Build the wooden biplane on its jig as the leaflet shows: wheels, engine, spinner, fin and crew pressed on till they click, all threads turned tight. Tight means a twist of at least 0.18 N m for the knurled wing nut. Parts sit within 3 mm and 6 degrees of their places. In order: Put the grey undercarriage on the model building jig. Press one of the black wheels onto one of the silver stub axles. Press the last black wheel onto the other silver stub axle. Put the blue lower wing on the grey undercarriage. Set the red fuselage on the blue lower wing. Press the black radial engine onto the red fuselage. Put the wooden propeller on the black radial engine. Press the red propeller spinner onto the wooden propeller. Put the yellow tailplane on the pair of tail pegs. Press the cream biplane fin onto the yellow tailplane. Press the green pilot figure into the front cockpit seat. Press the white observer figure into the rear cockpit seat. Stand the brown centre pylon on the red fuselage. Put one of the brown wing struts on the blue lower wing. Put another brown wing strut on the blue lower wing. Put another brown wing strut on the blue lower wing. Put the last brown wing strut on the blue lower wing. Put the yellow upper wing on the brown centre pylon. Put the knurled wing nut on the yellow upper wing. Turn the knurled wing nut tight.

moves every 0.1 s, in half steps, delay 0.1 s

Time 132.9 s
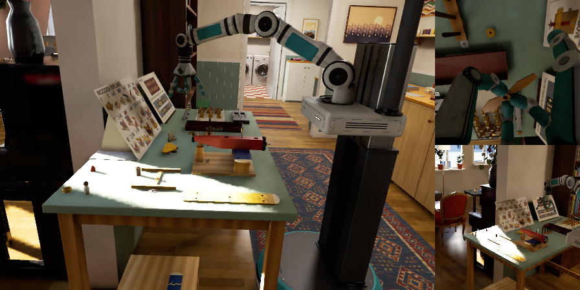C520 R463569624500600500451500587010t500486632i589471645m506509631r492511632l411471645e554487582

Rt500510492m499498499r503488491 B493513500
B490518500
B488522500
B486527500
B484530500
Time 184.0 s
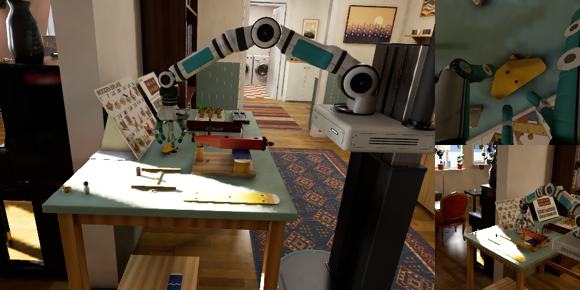C520 R454605548500600500400500509065t500459647i611464631m523533647r476533646l387464629e543497527

R502522500
hold
hold
hold
Rt500504500i501499498m498496500r502498500
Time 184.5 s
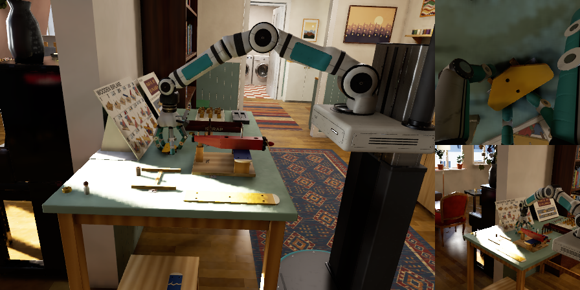C520 R454611548500600500400500509065t500459647i611464631m523533647r476533646l387464629e542500528

Rt500507500m496493500r504495500
Rt500510500m494491500r506492500
Rt500505500i503499497m496495500r506492500
Rt500502499m498498499r500499500l501500501
Rt500503498i502500498m499498498r499499499l503501503
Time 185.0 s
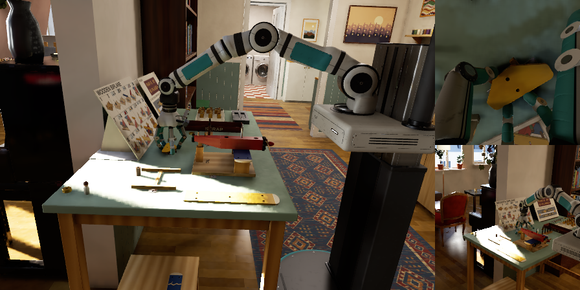C520 R454611548500600500400500509055t500464648i609464633m520528648r480529648l387464629e542500528

R502500500i501500499l504501504
Rm500498499l505501504
R502496500t500503499i501500499
R502490500
R502478502m500497499l502501501
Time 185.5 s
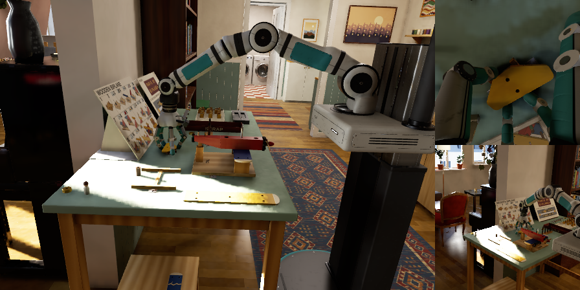C520 R454611548500600500400500509056t500464647i606466635m520529647r479530647l393465634e542500528

R502466502
R502462500
R502466500
R502478500
R502490500
